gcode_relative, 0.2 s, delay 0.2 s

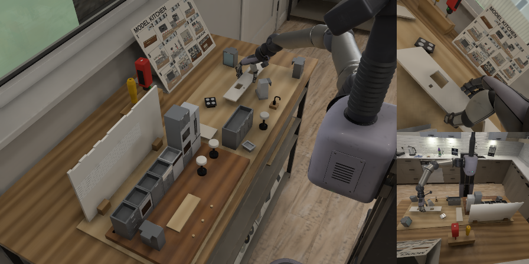R 518 -506 54, 0 10 -99, 100 -3 0, 53, tips 14 5 105, 17 71 105, 3 71 105, -11 71 102. Base. Camera 43 704 993, 37 -62 -69, -88 -48 -4

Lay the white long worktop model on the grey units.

G91 G1 X-9.6 Y34.6 Z22.5 A0.0 B-0.1 C12.8 S37.8
